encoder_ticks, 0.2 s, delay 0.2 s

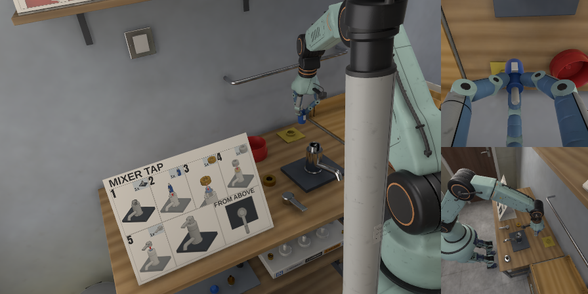R joints 16 33 81 5 51 -79, 577 -156 188, 14 -1 -99, 48 87 6, 17, tips 0 -16 147, 14 9 147, -15 9 146. Torso joints 276. Base. Camera -293 495 777, 78 -28 -56, -41 -91 -11
2226,2420,2965,2100,2629,1152,17,0,-16,147,14,9,147,-15,9,146,276,0,0,2048

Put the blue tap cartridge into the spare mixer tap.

2221,2260,3219,2098,2552,1145,3,0,-5,142,0,0,139,-3,2,140,276,0,0,2048
